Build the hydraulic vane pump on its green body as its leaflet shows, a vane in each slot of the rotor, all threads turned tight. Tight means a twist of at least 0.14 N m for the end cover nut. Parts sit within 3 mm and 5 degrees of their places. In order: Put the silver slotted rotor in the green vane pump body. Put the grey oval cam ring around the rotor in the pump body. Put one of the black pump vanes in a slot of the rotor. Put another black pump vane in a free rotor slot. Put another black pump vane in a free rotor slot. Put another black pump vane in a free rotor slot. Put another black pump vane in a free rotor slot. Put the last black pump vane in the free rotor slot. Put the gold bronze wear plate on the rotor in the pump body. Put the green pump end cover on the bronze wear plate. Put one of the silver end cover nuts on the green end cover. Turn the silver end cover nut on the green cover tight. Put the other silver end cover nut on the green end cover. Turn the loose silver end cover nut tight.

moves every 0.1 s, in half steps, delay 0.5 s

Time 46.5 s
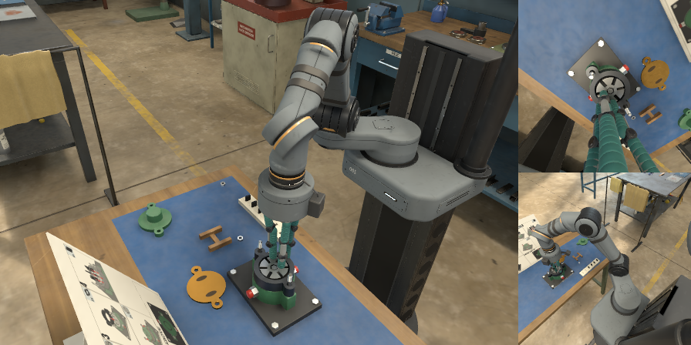C536 R514659395500600501418500443019e534561443

R498452560493516507500
R499458592490524510500
R496476609486530511500
R495496615484532511500
R494508618484532511500
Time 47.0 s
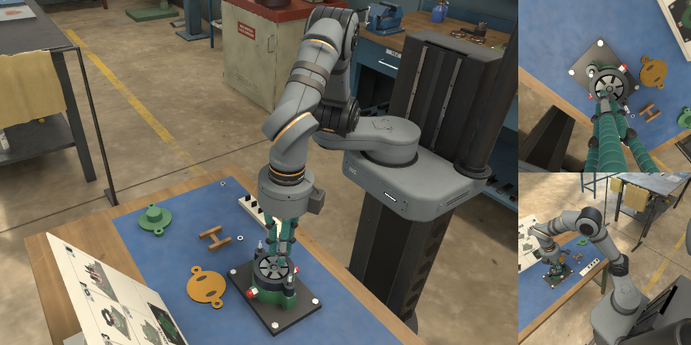C536 R513655396499600500417499445019e536559447

R494516611484530510500
R494524601485528507500
R492530581489522506500
R492534559491518504500
R493532536494512501500
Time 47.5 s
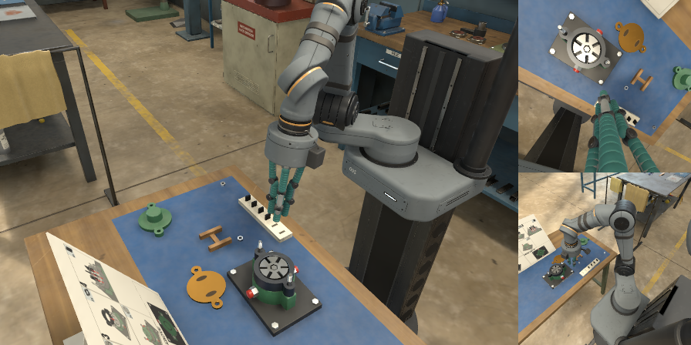C536 R512650425486598488406483470019e546550480

R493526518498506500500
R495516503e493504495
R498508500e496504499
Re500502502
hold
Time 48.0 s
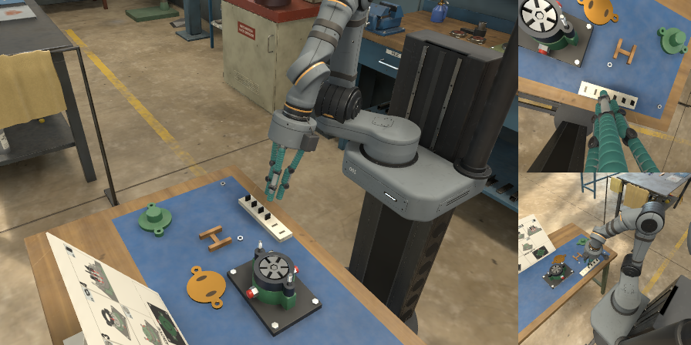C536 R510658444478595480404475491019e553549496

hold
hold
hold
R498510498507500493500
R495520495515500483500
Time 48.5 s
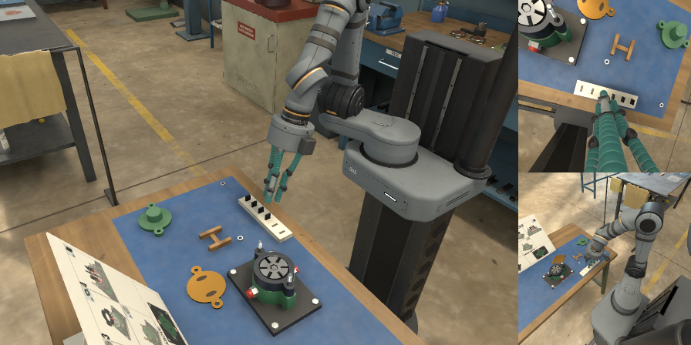C536 R510660445477595481403475491019e552550495

R492534491521500475500
R494540493525500472500
R497540495520500478500
R497534496512500487500
R500526500
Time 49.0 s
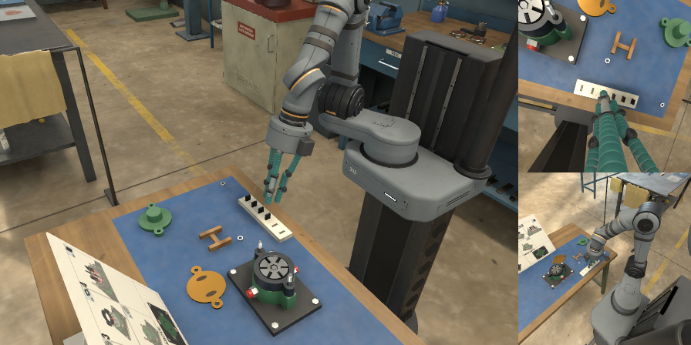C536 R509662444483598485402482490019e548551490

R500518500
R500510500
hold
hold
hold
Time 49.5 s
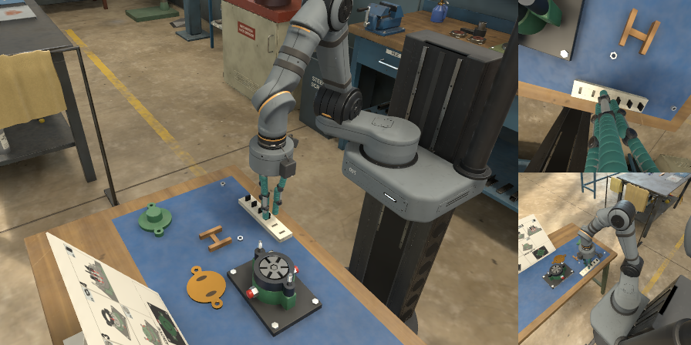C536 R508671443500600500401500489019e535556475

R500500500500500500480
hold
hold
hold
hold
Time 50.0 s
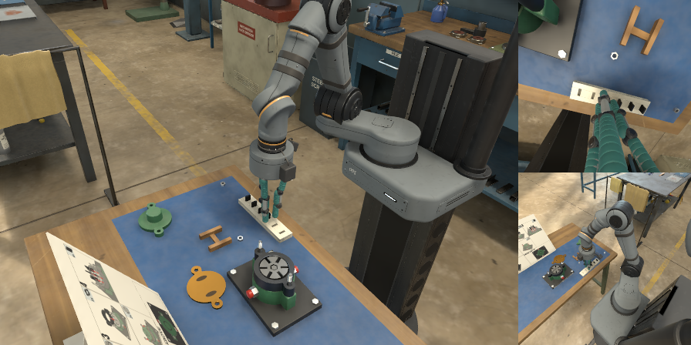C536 R509673443500600500401500489019e535556474

hold
hold
hold
hold
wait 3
R500492500
